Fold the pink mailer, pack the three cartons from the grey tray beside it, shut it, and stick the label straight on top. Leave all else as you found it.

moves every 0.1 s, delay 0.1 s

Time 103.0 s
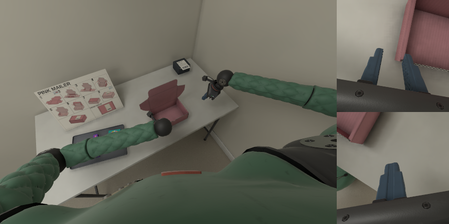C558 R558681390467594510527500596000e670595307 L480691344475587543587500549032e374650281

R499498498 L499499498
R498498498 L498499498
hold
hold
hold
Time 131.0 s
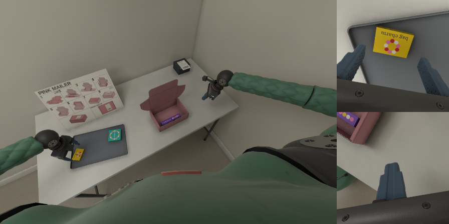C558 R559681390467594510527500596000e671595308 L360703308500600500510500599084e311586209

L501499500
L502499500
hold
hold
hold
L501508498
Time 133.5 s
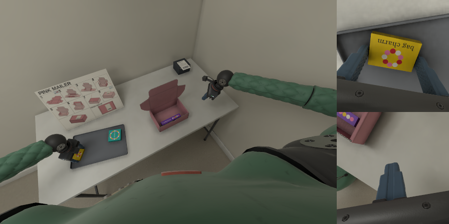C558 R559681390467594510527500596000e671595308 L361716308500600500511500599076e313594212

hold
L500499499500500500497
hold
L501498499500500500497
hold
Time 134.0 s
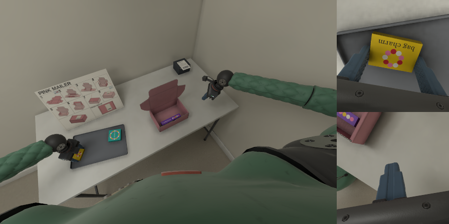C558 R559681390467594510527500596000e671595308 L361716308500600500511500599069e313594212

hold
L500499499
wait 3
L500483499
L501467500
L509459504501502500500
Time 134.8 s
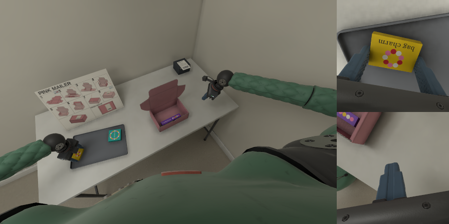C558 R559681390467594510527500596000e671595307 L361710307500600500511500599069e312590211

L519459508501504500500
L531464514500506500500
L540469519500508500500
L547478523500509500500
L548485524500509500500
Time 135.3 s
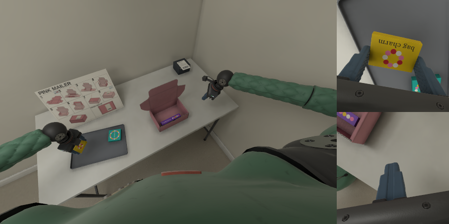C558 R559681390467594510527500596000e671595308 L378693316500600501523499597069e313594217

L549491524500509500500e516539536
L550494524500509500500e518539539
L551496524500510500500e522540542
L551496525500509500500e524539542
L550497524500509500500e527536543
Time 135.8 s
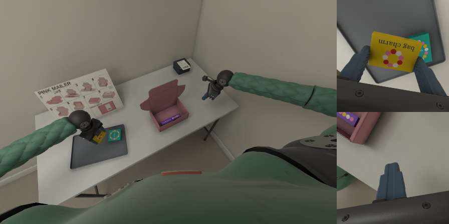C558 R559681390467594510527500596000e671595307 L404690329500600500539500592069e322613235

L551497525500509500500e528534544
L550497524500509500500e530531544
L550497524500508500500e532529545
L550497524501508500500e533526545
L550498524501509500500e535524545
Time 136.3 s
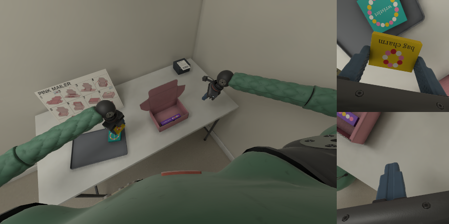C558 R559681390467594510527500596000e670595307 L431689342500600500553500585069e338629257

L550498524500509499500e536521545
L551499521500509499500e538518543
L552500516501509500500e539517540
L553500509501509500500e539515536
L555500509500509500500e542515536
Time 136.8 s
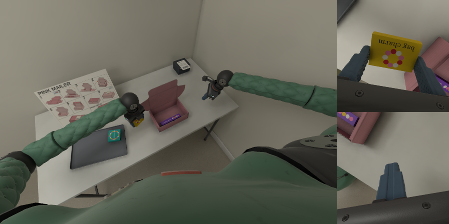C558 R558681390467594510527500596000e670594306 L458689352500600500566500575069e356639277

L554501512500509500500e544512537
L551501519500509500500e544508538
L548501525500509499500e544505538
L545501530501509499500e544502538
L545501533501509500500e546499539
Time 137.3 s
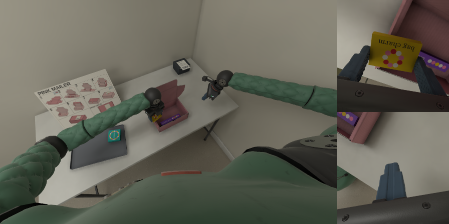C558 R558681389467594510527500596000e670595307 L485691363500600500578500563069e378643296

L543501534501508500500e546495538
L542500536500509500500
L541501537500509499500
L538500535501508499500
L523499521501505500500
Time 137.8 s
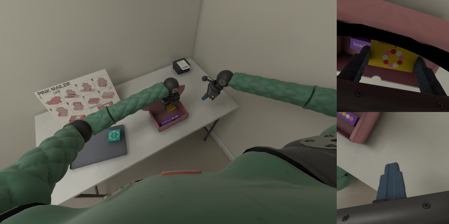C558 R557681389467594510527500596000e669594306 L507692382500600500587500550069e401639312

L507498507
L498499499
hold
hold
hold
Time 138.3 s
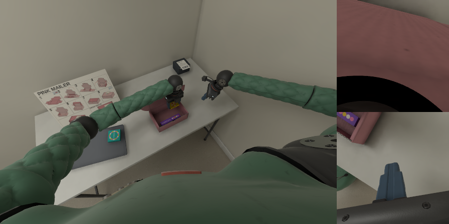C558 R557681389467594510527500596000e669595306 L509692384500600500588500548069e403639314

L500499499
L499499499
hold
hold
hold
L499513498
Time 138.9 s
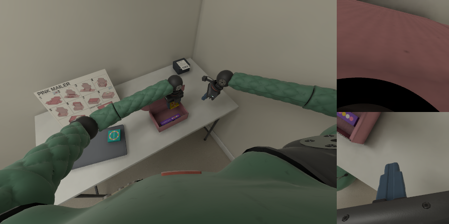C558 R557681389467594510527500596000e669594306 L509692384500600500588500548069e403639314

L499528499e508506497
L499536498e510508496
L499535499e511508496
L499533499e512508496
L499526499e511506497
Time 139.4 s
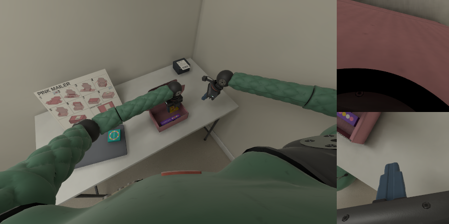C558 R557681389467594510527500596000e669594306 L509708384500600500588500548069e406643311

L500519498e510504498
L499512499
L499505500
L499501499
hold
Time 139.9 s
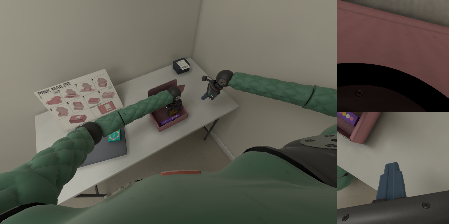C558 R557681389467594510527500596000e669595306 L509717384500600500588500548069e407645309

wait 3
L499498499
hold
hold
L499498499500500499511
hold
L499498499500500500500
hold
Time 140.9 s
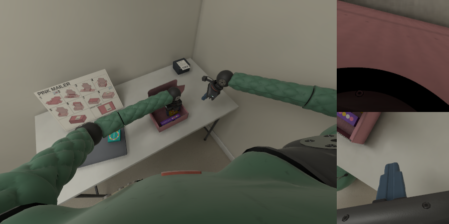C558 R557681389467594510527500596000e669595306 L508716384500600500588499548080e407645309

L499486499
L499464499
L500447498e494486513
L500443494e494485514
L490455486500501500500e486490506
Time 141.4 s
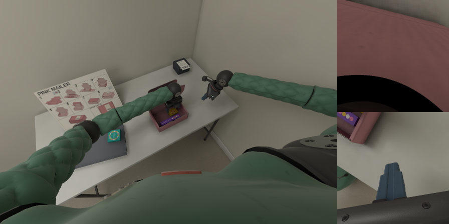C558 R557681389467594510527500596000e669595306 L508701383500600501588500548080e403640312

L473474474500503500500e471496492
L460491465499504500500e460500481
L454496462499505500500e456499476
L454497463500505500500e457497475
L454498464500505500500e457495474
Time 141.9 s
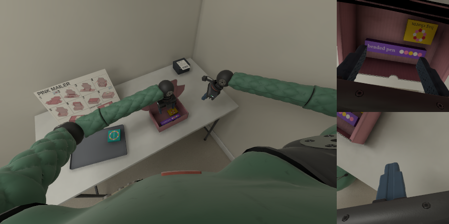C558 R557681389467594510527500596000e669594306 L492691369500600501590500543080e381639302

L454498466499505500500e458494473
L453498468499505500500e458491472
L450497472500505500500e457487472
L447497478500505500500e457484472
L444497484499505500500e459481473
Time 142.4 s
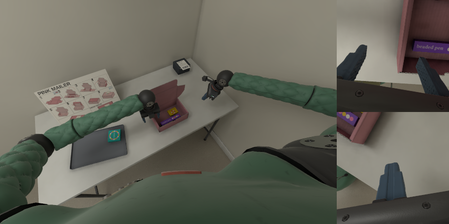C558 R558681389467594510527500596000e670595306 L467690353500600501594499534080e356633286

L444497489499504500500e463479475
L444498489500504501500e464478474
L446499485500505500500e465478471
L446500481500505500500e466477467
L447502478500505500500e468476465
